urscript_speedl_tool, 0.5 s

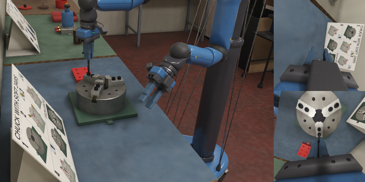R -174 469 1123, -1 100 0, -49 0 -87, 7. L 65 519 858, -52 64 -56, -67 -72 -19, 30. Base. Camera 685, 3 49 87, 100 -6 0

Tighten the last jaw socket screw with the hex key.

speedl(in_tool([-0.002, 0.003, -0.012, 0.00, 0.01, 0.88]), a=5) # right
rq_move(255) # right
speedl(in_tool([0.000, 0.000, 0.000, 0.00, 0.00, 0.00]), a=5) # left
rq_move(174) # left
set_base([0.000, 0.000, 0.000])
